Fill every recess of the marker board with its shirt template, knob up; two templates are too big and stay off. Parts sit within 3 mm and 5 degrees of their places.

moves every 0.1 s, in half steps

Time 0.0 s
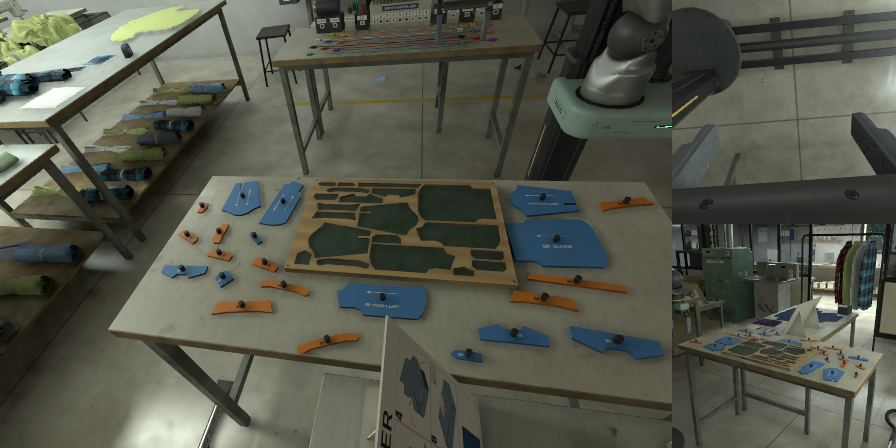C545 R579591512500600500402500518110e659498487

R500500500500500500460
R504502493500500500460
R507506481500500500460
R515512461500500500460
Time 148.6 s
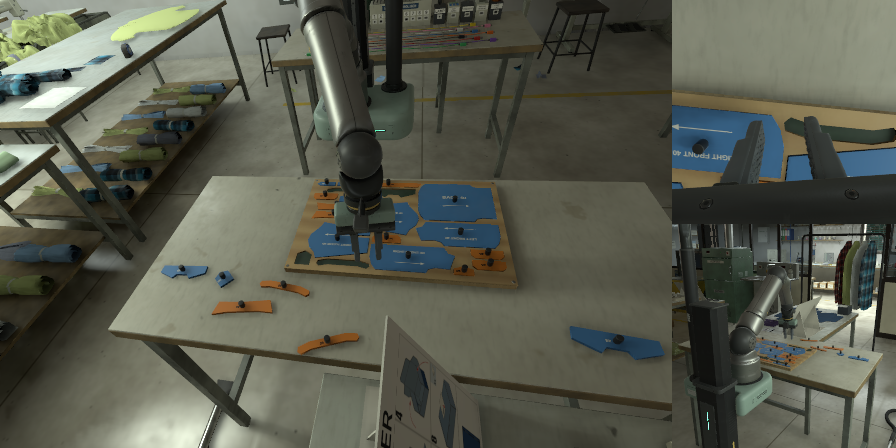C545 R498640358500599484400500499033e485535443

R438500394482500499500
R440502395483500500500
R440504395484500502500
R446508406489500500500
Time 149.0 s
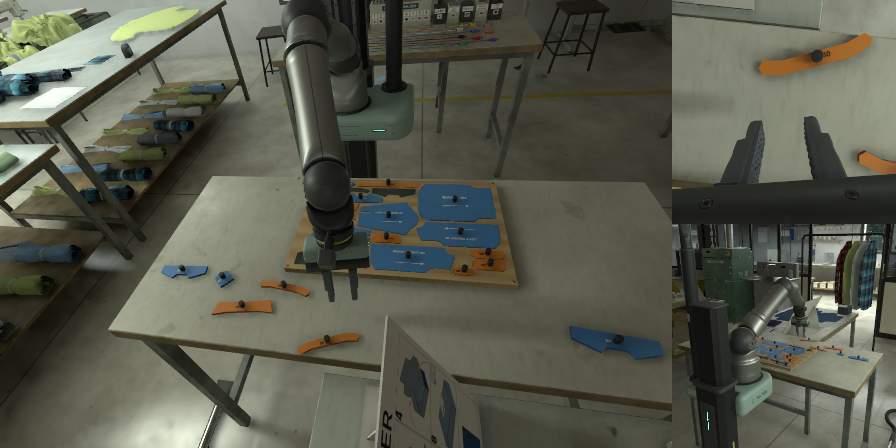C545 R486640337500597474400500499033e479550434

R456514422492500500500
R469516445494500500500
R482514469
R493508487497500500500
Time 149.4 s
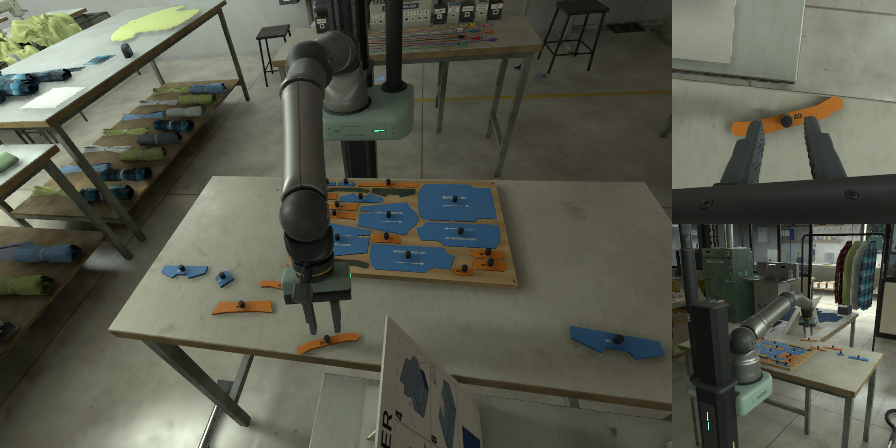C545 R478643323501595469400500499033e478567428

R498504496
hold
hold
hold
R500512497
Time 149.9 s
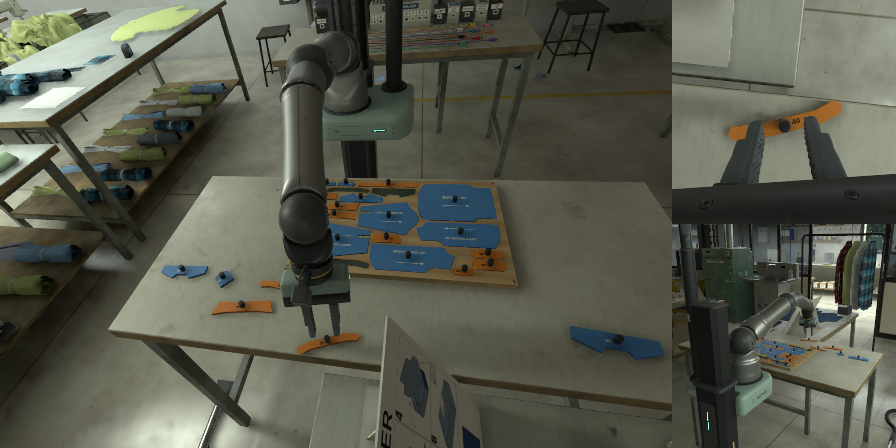C545 R477643322500595468400500499033e478567428

R500524497
R500532500
R501530501
R500522500
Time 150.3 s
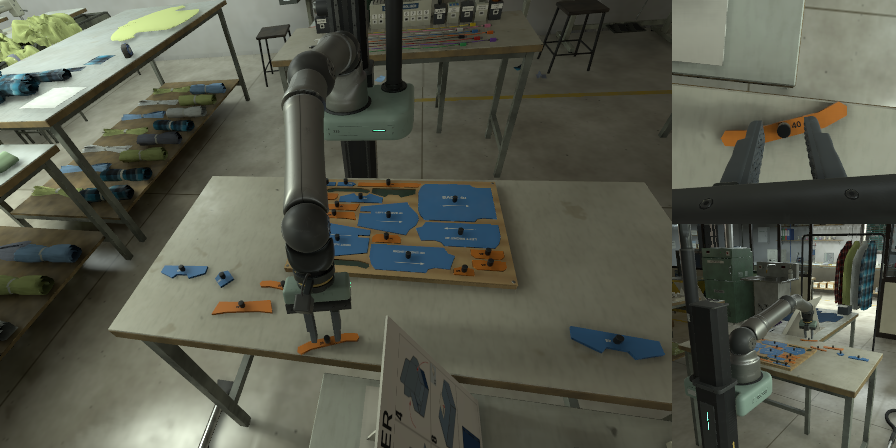C545 R477649321500595468400500499033e478570427

R500512500
hold
R500502500
hold
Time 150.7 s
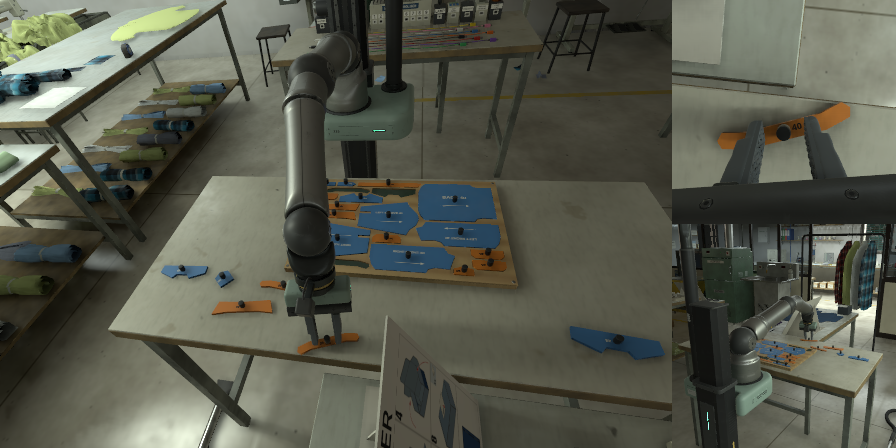C545 R477651321500595468400500499033e478571427

R500500500500500500467
hold
hold
hold
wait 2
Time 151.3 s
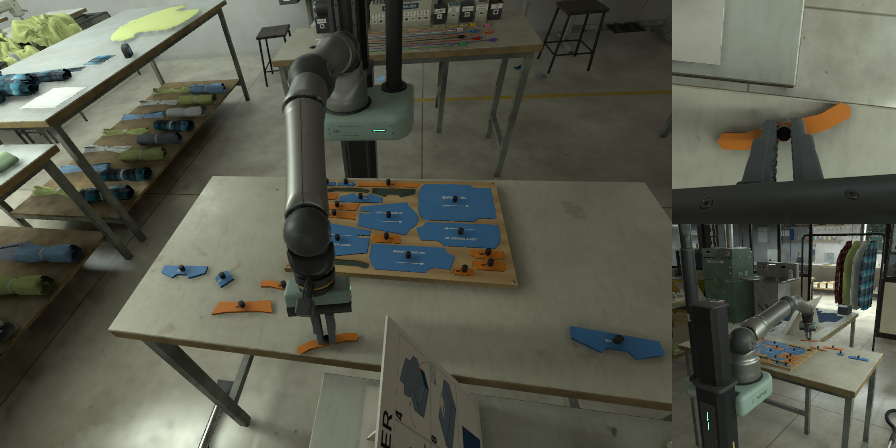C545 R477651321500595468400500499011e478571427

R502488504
R503472508500502500500
R505454524500506500500
R508450547500512500500
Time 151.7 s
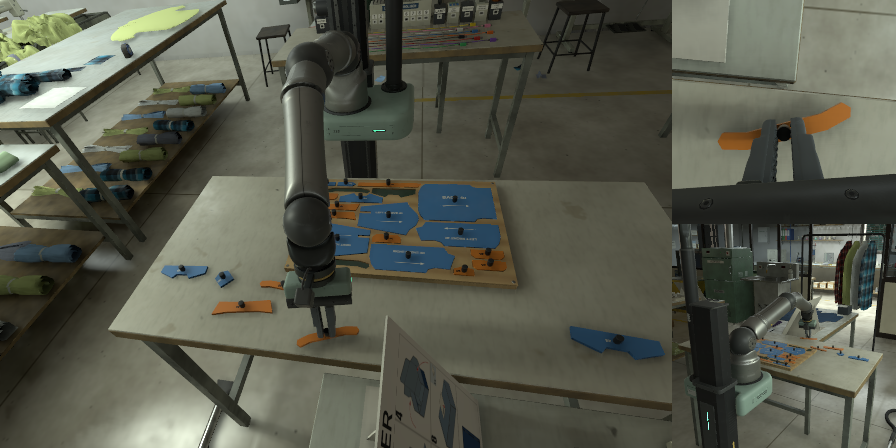C545 R478646324500595468400500501011e478564429

R513456573500518500500
R518470594503522500500
R519486607503524500500e518396556
R519498610501524501500
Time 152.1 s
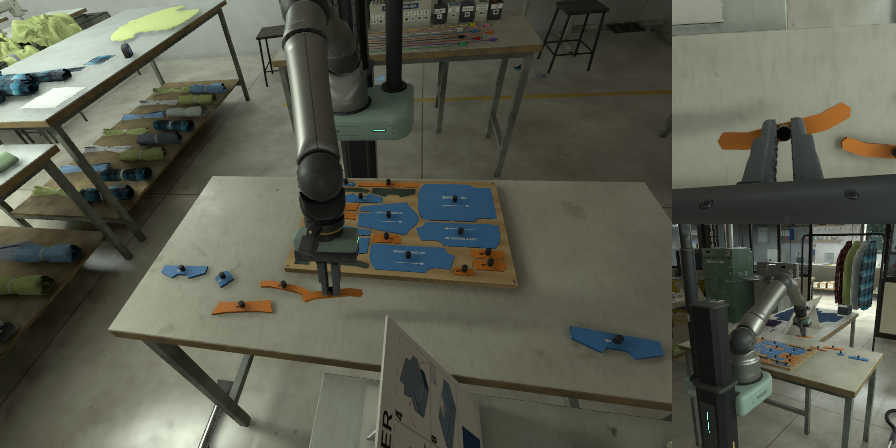C545 R481638343495595468401500517011e481539440

R519506604501524499500
R517510592501522499500
R513520570503516500500
R509526548501510501500
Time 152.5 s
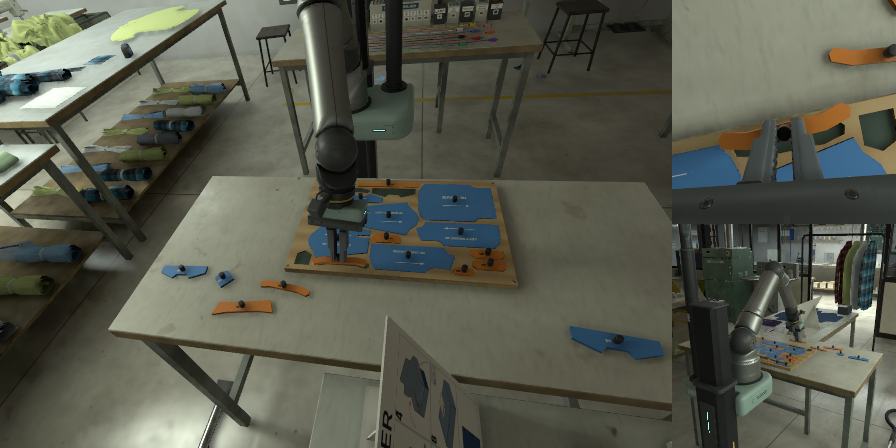C545 R484641363490595470405500532011e488526449

R505528524501506501500
R503520508
hold
R500504500
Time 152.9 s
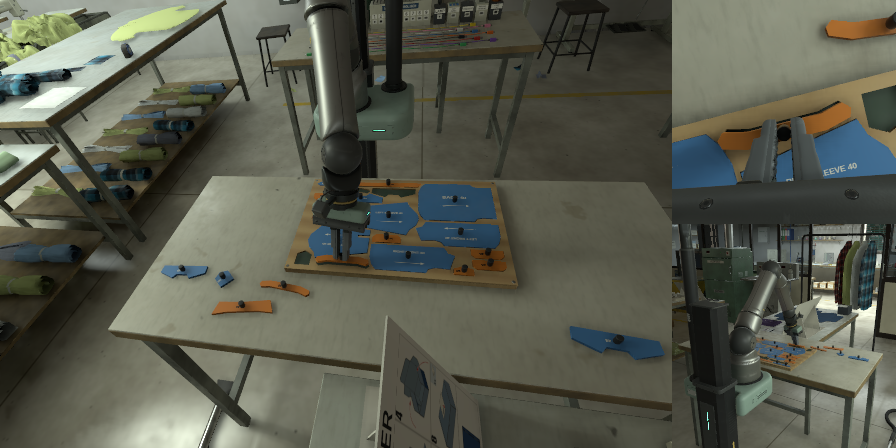C545 R485645366489595470406500535011e491527449

hold
hold
R500504500
R500510500
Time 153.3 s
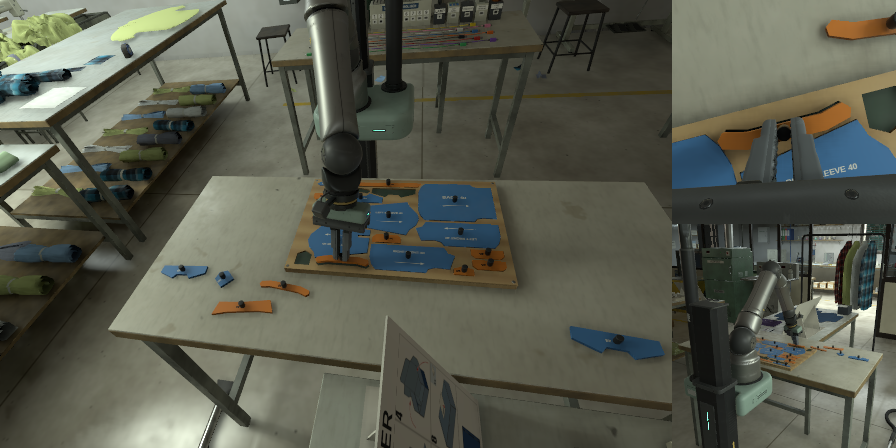C545 R485645366489595470406500535011e491527449

R500512500
R500510500
R500506500
R500504500
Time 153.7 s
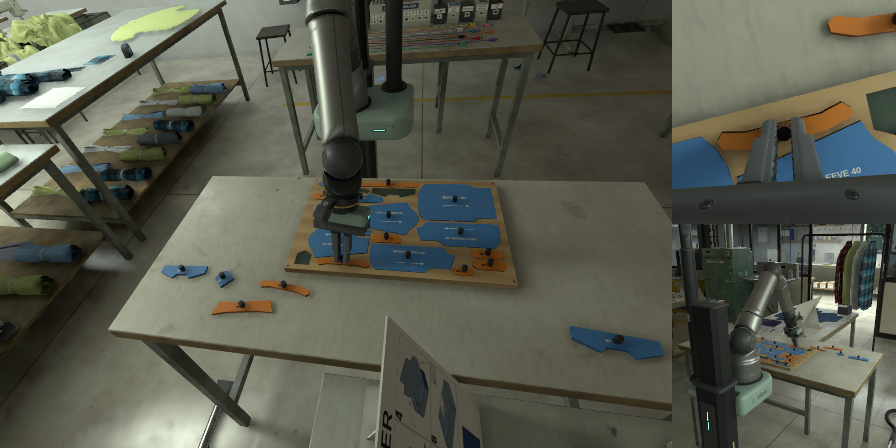C545 R485648366489595470406500535011e491528447

R500502500
hold
hold
R500502500500500500522
hold
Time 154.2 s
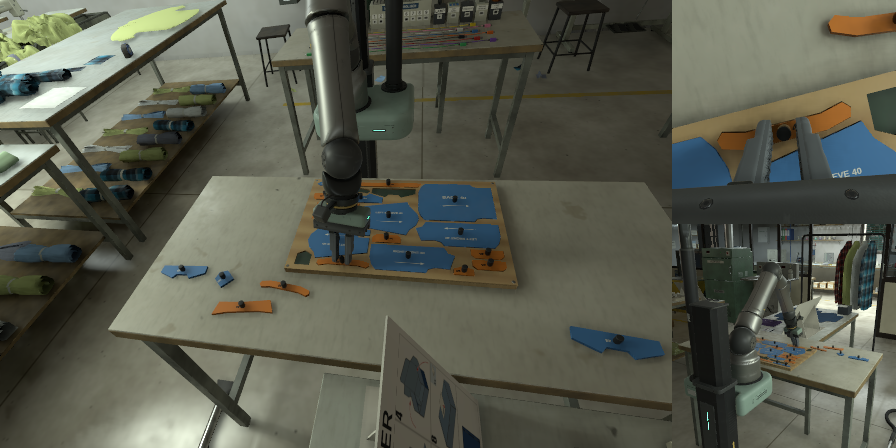C545 R485648366489595470406500535019e491528447

hold
hold
R500494500
R500486500501500499500
R494476500504498498500
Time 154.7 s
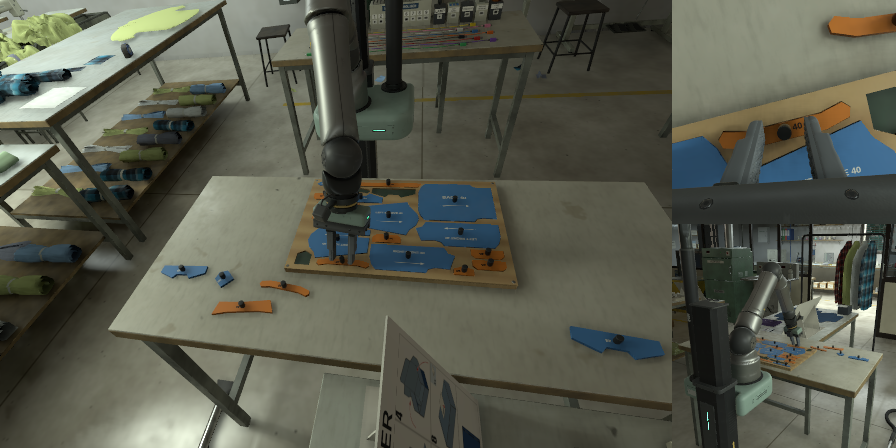C545 R485647366489595471406500535033e490528448

R483466500507496498500
R463468501511490497500
R439478500513482495500
R418490499513476495500
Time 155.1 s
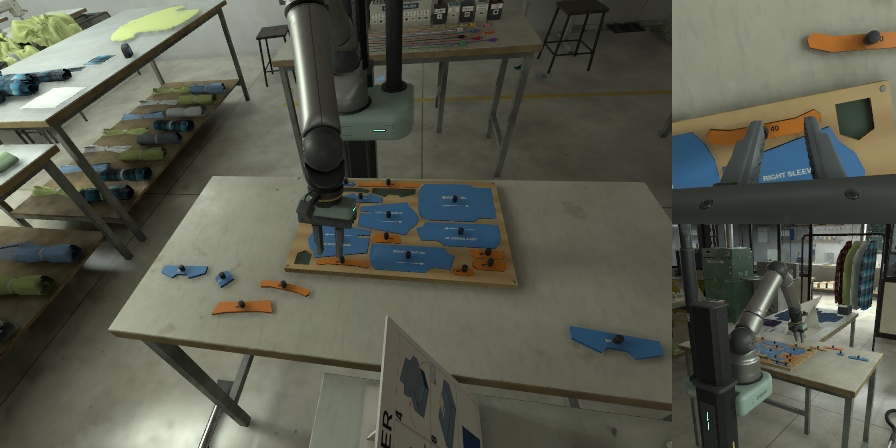C545 R477640366493597477404500527033e480527450

R402498498514472497500
R392500497516468498500
R388502498516468498500
R387502500516468498500
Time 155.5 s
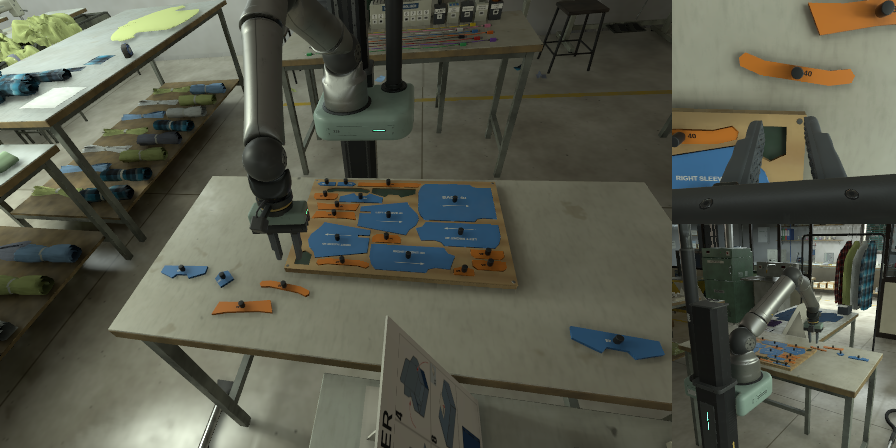C545 R454640365499599487400500504033e462534449

R388502498514468500500
R388502498513468501500
R390504499510468501500
R402510498507472501500
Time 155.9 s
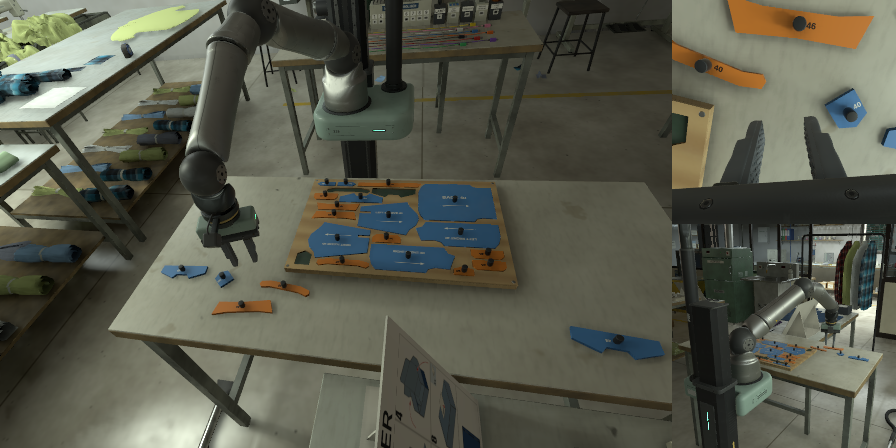C545 R430640365501600497402501480033e449546447

R418516496506476503500
R442516497503484503500
R465514499501492501500
R484508499499496501500
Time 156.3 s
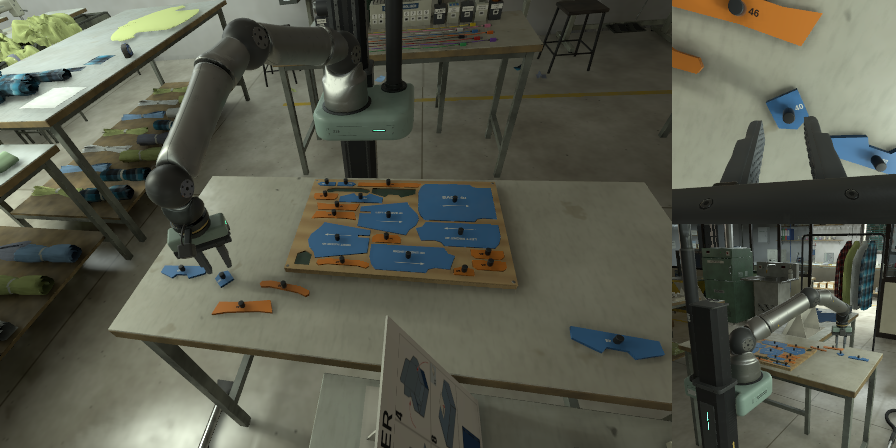C545 R416644365501600500406501467033e444556445

hold
R500500500
hold
hold
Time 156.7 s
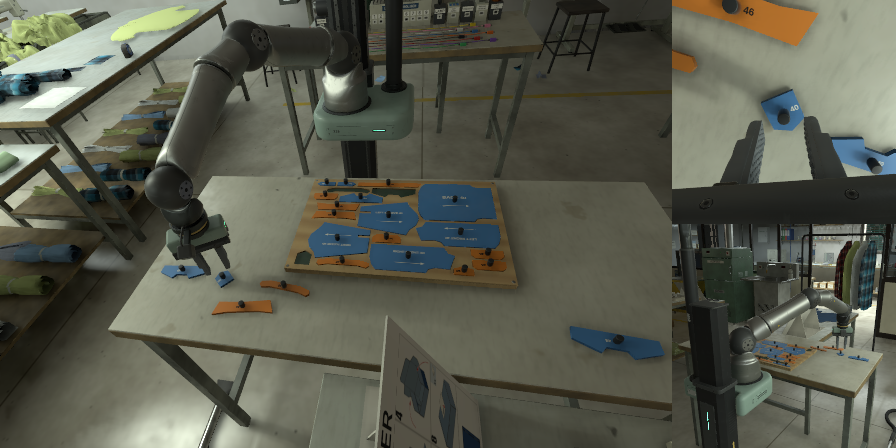C545 R415644364500600500406500466033e444556445

R500512500
R500526500
R500532500
R500528500
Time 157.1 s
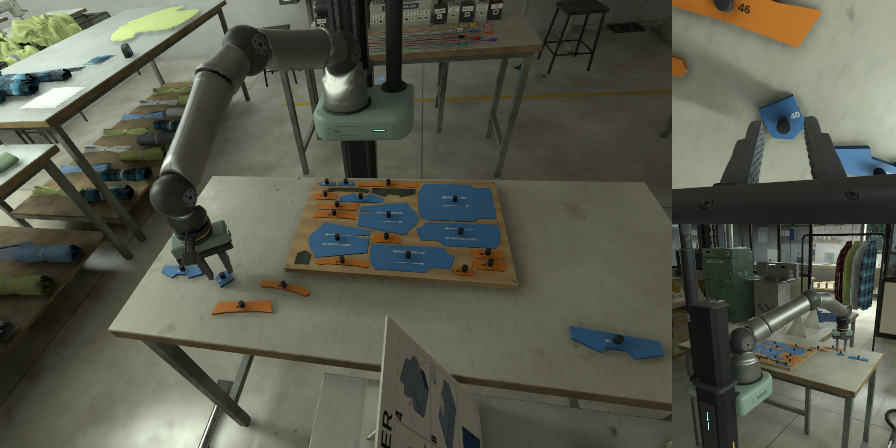C545 R415649364500600500406500467033e444559445

R500520500
R500512500
R500506500
hold
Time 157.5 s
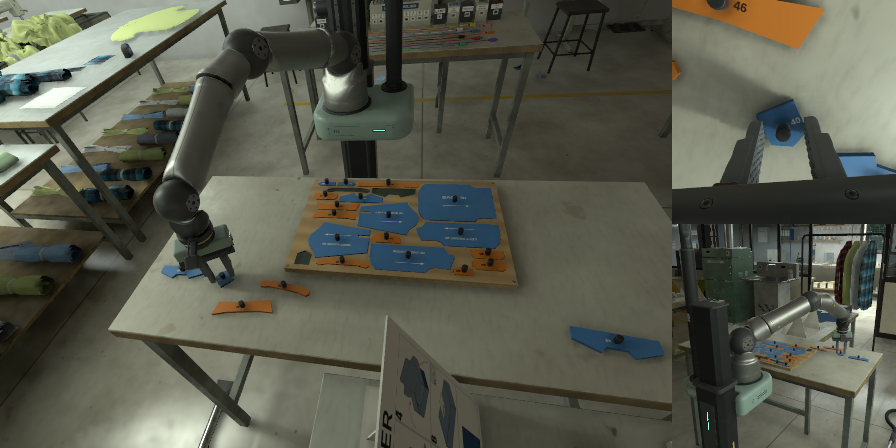C545 R415652364500600500406500467033e443560444

hold
R500500500500500500467
hold
hold
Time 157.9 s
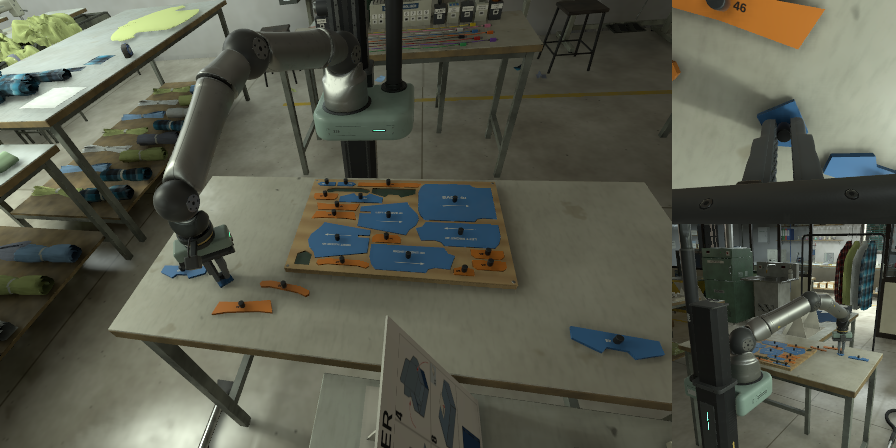C545 R415652364500600500406500467010e443560444

hold
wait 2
R504486501
R510470501500504500500
R528456505500514500500e509462511
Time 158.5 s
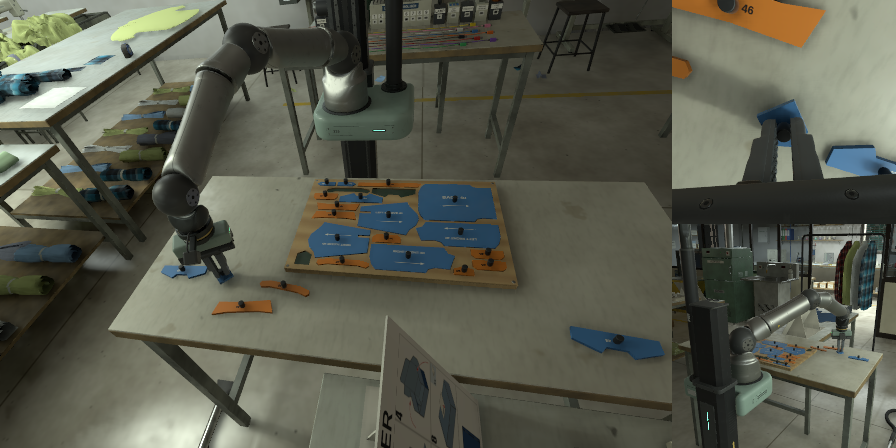C545 R416649365500600500405500468010e444558445

R551450507500526500500
R577454513500540500500
R598468516501550499500
R609484519501558499500
